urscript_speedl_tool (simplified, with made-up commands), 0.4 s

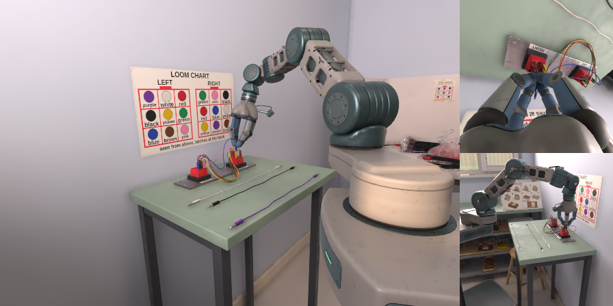R 24 166 946, -28 95 -13, -87 -31 -40, 0, tips 0 -8 161, 10 0 160, 0 11 160, -10 0 160. Base. Camera 1120, -1 22 98, 100 4 0

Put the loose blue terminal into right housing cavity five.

speedl(in_tool([0.002, 0.001, 0.001, 0.00, 0.00, 0.00]), a=5)
rq_move(255)
set_thumb([0.000, 0.000, 0.000])
set_index([0.000, 0.000, 0.000])
set_middle([0.000, 0.000, 0.000])
set_ring([0.000, 0.000, 0.000])
set_base([0.000, 0.000, 0.000])
